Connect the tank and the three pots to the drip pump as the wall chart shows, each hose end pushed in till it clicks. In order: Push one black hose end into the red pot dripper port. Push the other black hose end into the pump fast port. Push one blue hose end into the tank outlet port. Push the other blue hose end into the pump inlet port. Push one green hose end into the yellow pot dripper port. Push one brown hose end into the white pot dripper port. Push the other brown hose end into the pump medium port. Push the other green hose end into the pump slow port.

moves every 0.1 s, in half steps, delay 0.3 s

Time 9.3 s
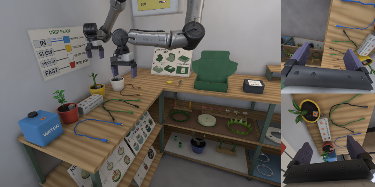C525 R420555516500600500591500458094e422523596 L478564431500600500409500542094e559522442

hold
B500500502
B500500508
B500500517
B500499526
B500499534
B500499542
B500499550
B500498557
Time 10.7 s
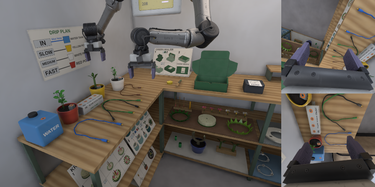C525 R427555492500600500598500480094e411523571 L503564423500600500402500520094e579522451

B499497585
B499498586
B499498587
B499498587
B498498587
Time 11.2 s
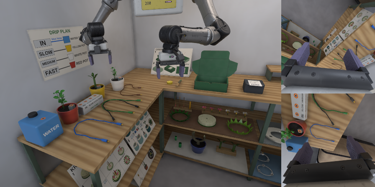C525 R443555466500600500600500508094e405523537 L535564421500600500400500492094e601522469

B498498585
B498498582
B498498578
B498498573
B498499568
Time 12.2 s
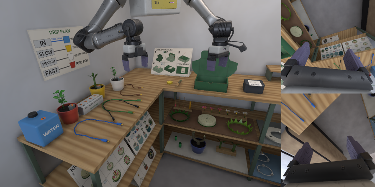C525 R495555433500600500579500561094e424523472 L597564445500600500421500439094e625522521

B499500525
B499499517
hold
hold
hold
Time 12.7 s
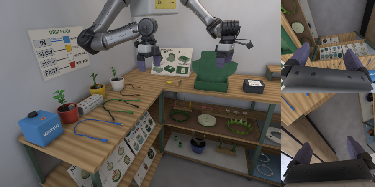C525 R510555430500600500570500572094e435523458 L609564456500600500430500428094e626522536

hold
hold
R500504500
R500512500497504501500e495494496
R498528499495510502500e489484491
R494544498491516501500e482476486
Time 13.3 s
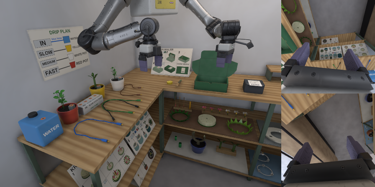C525 R511555430500600500569500572094e435523457 L610564457500600500431500428094e626522537

R487562499488518502500e475468481
R479576504487520501500e470460477
R467586508485522500500e470450473
R452594517484522498500e469442470
R434596525487518495500e468436467
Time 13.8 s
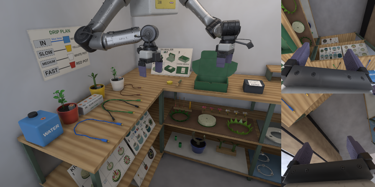C525 R510564430498600494576505565094e432519455 L610564457500600500431500428094e626522537

R417594535491514494500e471434466
R398586545496510494500e476432464
R386574553500506494500e480430464
R375558557509504495500e484430465
R370540559515504495500e489434468
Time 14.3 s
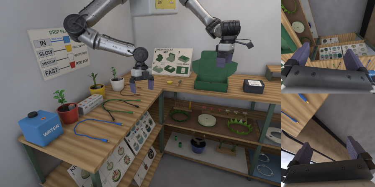C525 R496588435498598483586510550094e424504447 L610564457500600500431500428094e626522537

R373526558518504499500e492442471
R384512552517502500500e497452475
R405502543516502502500e500460478
R427498531514502502500e502472486
R456498519e501484492
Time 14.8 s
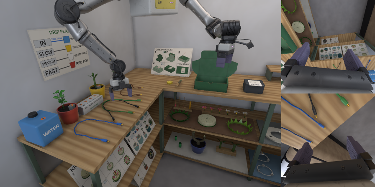C525 R467601448501599489588504547094e421488439 L610564457500600500431500428094e626522537

R481498510504500502500
hold
hold
hold
hold
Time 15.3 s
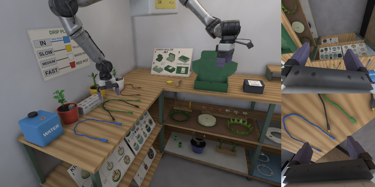C525 R448602457500600500589500546094e421481436 L610564457500600500431500428094e626522537

R501508498e500508500 L500508500e500508500
R501522498e500522500 L500522500e500522500
R502538501e499538502 L500538500e500538500
R499550502e498550504 L500550500e498546499
R500556500e500554506 L500556500e497548501
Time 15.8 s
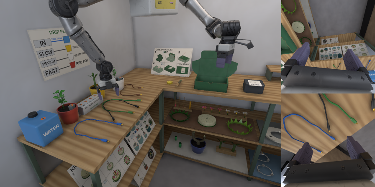C525 R448603456500600500589500546094e421482436 L610565457500600500431500428094e626523537

R500550500e499548502 L500550500e499544502
R502544501e499544502 L500544500e500544500
R500542500e500542500 L500542500e500544500
R500542500e501542498 L499542502e500544500
R500540500e501540498 L500540500e500542500
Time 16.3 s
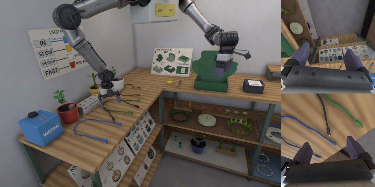C525 R448616457500600500589500546094e421494437 L610577457500600500431500428094e626534537

R500538500e501538498 L500538500e502542501
R500528500e500530494 L500528500e503538499
hold
hold
hold
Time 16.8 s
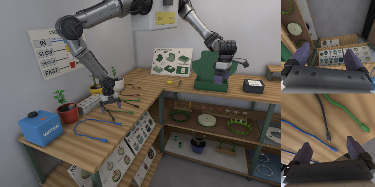C525 R448626456500600500589500546094e421505436 L610588457500600500431500428094e626545537

hold
hold
R500510500500500500460
R500518500500500500460
R499524502500500500460
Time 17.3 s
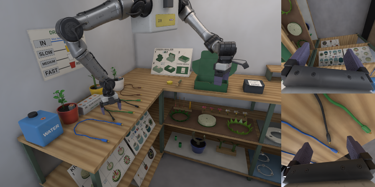C525 R448627457500600500589500546094e421506436 L610589457500600500431500428094e626547537

R499522502
R500522500500500500460
R500522500500500500460
R500524500500500500460
R500522500
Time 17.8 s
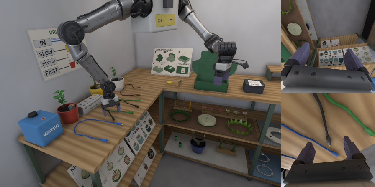C525 R448631457500600500589500546074e420510438 L610589457500600500431500428094e626547537

R500522500
R500522500
R500524500
R500522500
R500518500
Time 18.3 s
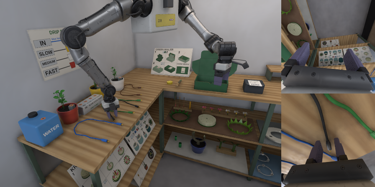C525 R448637457500600500589500546030e421515440 L610589457500600500431500428094e626547537

R500510500
hold
R500506500500500500470
hold
hold
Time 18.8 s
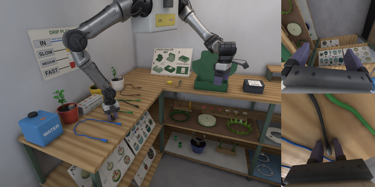C525 R448641457500600500589500546030e421519442 L610589457500600500431500428094e626547537

hold
hold
hold
hold
hold
R497484503510492506500
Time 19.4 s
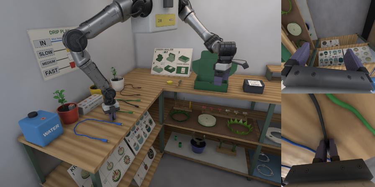C525 R448641456500600500589500547012e421519442 L610589457500600500431500428094e626547537

R491462505521486513500
R481442499527482518500
R472436499529480518500
R462436502529480518500
R458438502528480520500
R452440500528480522500
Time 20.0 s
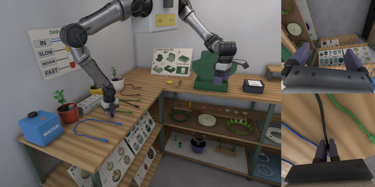C525 R445633457490599514583501555011e424513435 L610589457500600500431500428094e626547537

R449444499527480524500
R442446498525480523500
R440448499524480525500
R435452500524480527500
R435456500522480526500
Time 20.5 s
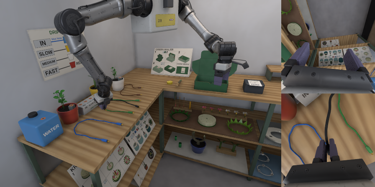C525 R433617457468589533572500569011e427500427 L610589457500600500431500428094e626547537

R434462499522480526500
R434466499521480528500
R434470499518480529500
R435474500518480529500
R437478500516480530500
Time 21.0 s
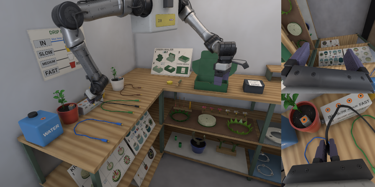C525 R417606457443571542559500581011e427494425 L610589457500600500431500428094e626547537

R439484501516480530500
R444490501516480530500
R448492500513480531500
R452496502511480532500
R456500502511480532500
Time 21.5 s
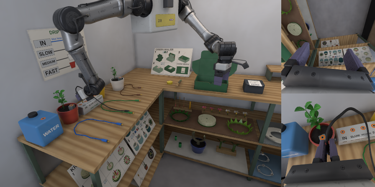C525 R400600457421547539544500590011e427497426 L610589457500600500431500428094e626547537

R462504502511480532500
R468506500511480532500
R475510498509480532500
R483510500507482531500
R491506501505488519500
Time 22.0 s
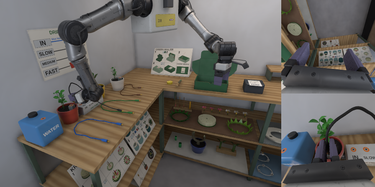C525 R389599457405518527527500596011e426509431 L610589457500600500431500428094e626547537

R496502498501494507500
hold
hold
hold
R501502503
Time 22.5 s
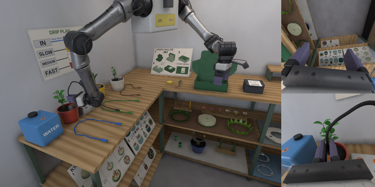C525 R386601457401500517517500599011e428521435 L610589457500600500431500428094e626547537

R499504502
R499508502
R499512502
R502516501
R504522502501500498500
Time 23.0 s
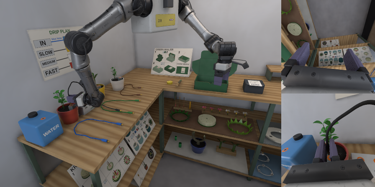C525 R385602457401500517517500599011e428521436 L610589457500600500431500428094e626547537

R505526504500500496500
R509532506499500493500
R510534506499500491500
R510536506
R507520505500500496500
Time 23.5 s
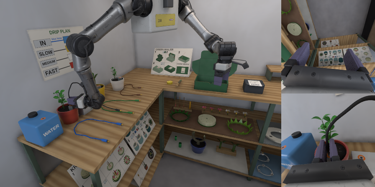C525 R386605457401500517517500599011e429524437 L609589457500600500431500428094e626547537

R502504501500502500500
R501500503
R499498502
hold
hold
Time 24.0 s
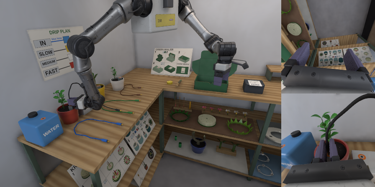C525 R386606457401500517517500599011e429525438 L610589457500600500431500428094e626548537

R500496500
hold
hold
R500496500502500501519
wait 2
R498498499499500502500
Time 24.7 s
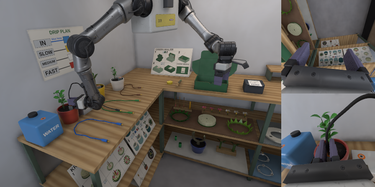C525 R386606457402501517517500598011e429525437 L610588457500600500431500428094e626547537

hold
hold
R504502500
R520496498
R535492493499500497500
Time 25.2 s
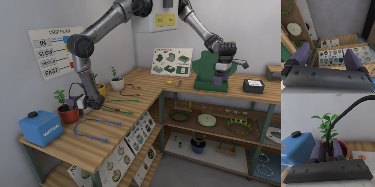C525 R385605457401500517517500599030e429525438 L610589457500600500431500428094e626547537

R537494494498502484500
R526498495495506470500
R518500499494508463500
R522502500492508460500
R529502503491508459500
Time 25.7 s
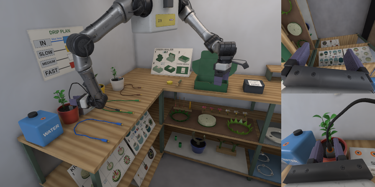C525 R391605456402504518518500598030e429522435 L610589457500600500431500428094e626547537

R532500502490508461500
R535500504490508461500
R543502507490506461500
R549502511490506461500
R557502514490508461500
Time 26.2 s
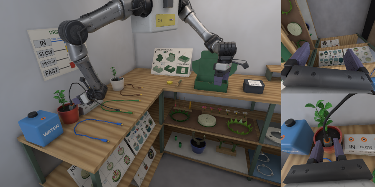C525 R398605456410539522524500597030e426508430 L610589457500600500431500428094e626547537

R564502517490508461500
R568506523489508463500
R576510531487508462500
R580514537487506462500
R582520542487506462500
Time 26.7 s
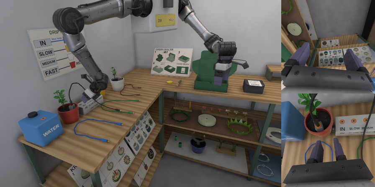C525 R411605459430569522530500595030e426497426 L610589457500600500431500428094e626547537

R584528547487506462500
R581534550485508462500
R577540551485508462500
R567548547485508462500
R557554540485506464500e493560534
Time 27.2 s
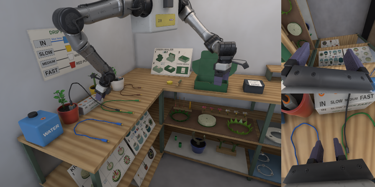C525 R432610469458589516536500593030e425498428 L610589457500600500431500428094e626547537

R542556530485506464500
R529554518486506466500
R514534508491504479500
hold
R501500498498500499500
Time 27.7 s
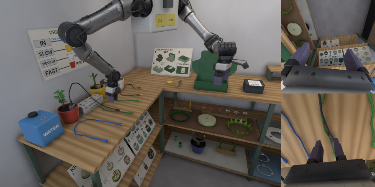C525 R448622480491599504542500591030e423512436 L610589457500600500431500428094e626548537

hold
hold
R499522497500492500493
R495546496500482500500
R496554498500476500500
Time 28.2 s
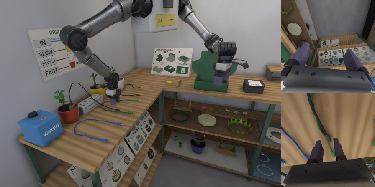C525 R450626481500600500543500590030e422516439 L610589457500600500431500428094e626547537

R498546499500476500500
R499534497
R498522499
R501510509500500500500
R504504517
